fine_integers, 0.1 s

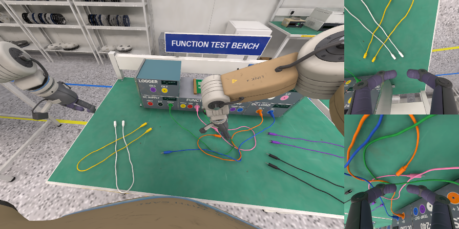R 420 -193 903, 21 -37 -91, 88 48 0, 18, tips 0 -18 130, 0 17 130. L 367 373 1043, 29 -3 -96, 10 99 0, 19, tips 0 18 130, 0 -17 130. Base. Camera 97 10 1384, 64 6 -77, 10 -99 0
42019,-19305,90277,13973,23649,-3102,1849,0,-1795,12960,0,1714,13046,36681,37315,104276,1444,28424,-262,1865,0,1822,12989,0,-1702,13044,0,0,0

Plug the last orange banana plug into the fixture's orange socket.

41983,-19365,88638,13910,23683,-3095,2208,0,-1992,12960,0,1909,13046,36688,37299,104279,1441,28424,-268,1854,0,1794,12972,0,-1729,13058,0,-11,-2
